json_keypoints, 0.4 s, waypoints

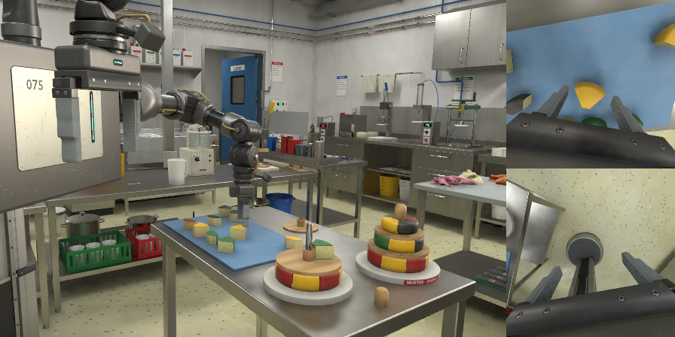R 347 -171 382, 0 0 -100, 0 -100 0, 110. L 290 600 72, 0 0 -100, 48 -88 0, 78. Base. Camera 680 -618 439, -28 95 -15, 96 29 2
{"right": {"points": [347.4, -171.6, 502.0, 347.4, -106.4, 382.1, 347.4, -236.4, 381.9]}, "left": {"points": [290.2, 600.1, 192.4, 313.8, 557.2, 72.4, 266.3, 643.2, 72.5]}, "base": [0.0, 0.0, 0.000]}

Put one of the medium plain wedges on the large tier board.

{"right": {"points": [346.6, -171.6, 502.3, 346.7, -106.4, 382.5, 346.7, -236.4, 382.2]}, "left": {"points": [290.6, 600.3, 161.6, 314.4, 557.5, 41.6, 266.8, 643.5, 41.7]}}
